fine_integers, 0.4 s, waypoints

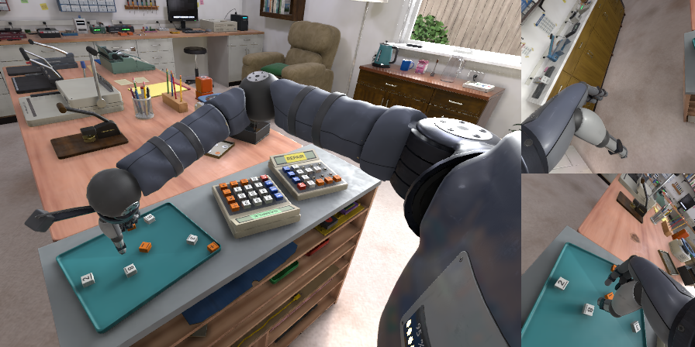R 601 -231 74, 0 0 -100, 70 -72 0, 14, tips 15 26 125, 15 67 125, 7 44 74, -10 40 66, -22 39 59. L 504 197 294, 0 0 -100, -100 0 0, 96, tips 15 12 123, 21 -106 124, 4 -106 125, -13 -107 122, -28 -104 102. Base. Camera 255 123 534, 13 -83 -55, -98 -19 6
60149,-23081,7399,29106,11820,-55,1376,1500,2639,12464,1546,6651,12518,659,4379,7409,-983,4042,6586,-2152,3915,5941,50351,19694,29400,-22203,22221,-3,9600,1511,1201,12308,2106,-10567,12423,401,-10621,12530,-1251,-10690,12154,-2811,-10439,10221,0,0,0

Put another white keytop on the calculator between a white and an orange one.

64724,-16925,5442,28949,12242,13,1335,1487,2683,12400,1534,6685,12522,652,4367,7474,-987,4045,6632,-2046,3912,5968,50340,19702,29372,-22210,22223,-2,9600,1511,1201,12308,2106,-10567,12423,401,-10621,12530,-1251,-10690,12154,-2811,-10439,10221,10,1,0
